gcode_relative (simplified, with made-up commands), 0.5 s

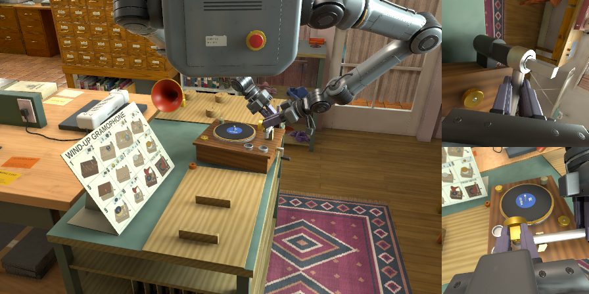R 274 -161 183, 33 78 -53, 92 -40 -1, 20. L 407 -213 132, -28 -66 -70, -27 -64 72, 17. Base. Camera -1010 66 798, 87 -3 -49, -4 -100 -1

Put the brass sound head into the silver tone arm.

T1 G91 G1 X-0.3 Y0.6 Z-12.5 A0.2 B0.4 C0.1 S0.0
T2 G91 G1 X0.0 Y0.0 Z0.0 A0.0 B0.0 C0.0 S0.0
